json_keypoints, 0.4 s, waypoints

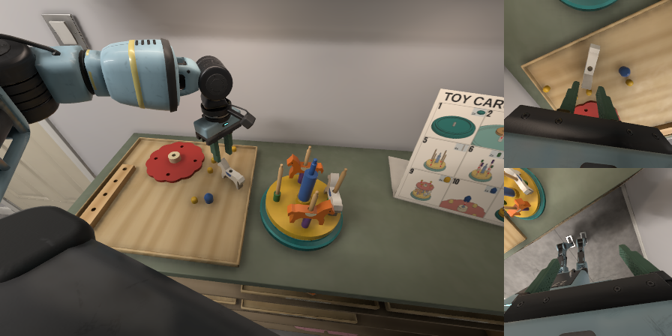R 300 -246 364, 0 0 -100, 0 -100 0, 110. L 536 272 109, 0 0 -100, -95 33 0, 32. Base. Head 23 46. Camera 176 31 490, 64 27 -72, 39 -92 0
{"right": {"points": [299.7, -246.3, 484.1, 299.8, -181.2, 364.2, 299.7, -311.2, 364.1]}, "left": {"points": [536.2, 272.0, 229.2, 511.0, 280.5, 109.3, 560.6, 263.4, 109.2]}, "base": [0.0, 0.0, 0.000], "head": [0.400, 0.801]}

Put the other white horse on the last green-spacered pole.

{"right": {"points": [299.8, -246.3, 484.0, 299.9, -181.2, 364.1, 299.8, -311.2, 364.0]}, "left": {"points": [538.3, 270.5, 185.6, 512.8, 279.7, 65.8, 562.4, 262.5, 65.4]}}
